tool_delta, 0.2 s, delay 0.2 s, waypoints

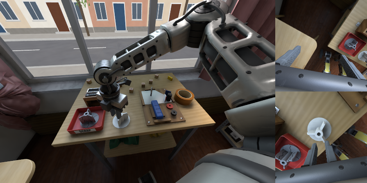R -96 342 248, 0 100 0, 89 0 -45, 22. L -460 155 187, 0 100 0, 91 0 42, 110. Base. Head -25 40. Camera 426, 0 64 77, 100 0 0

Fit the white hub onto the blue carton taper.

R501506519500500467500 L499499500 B500500500 E502500
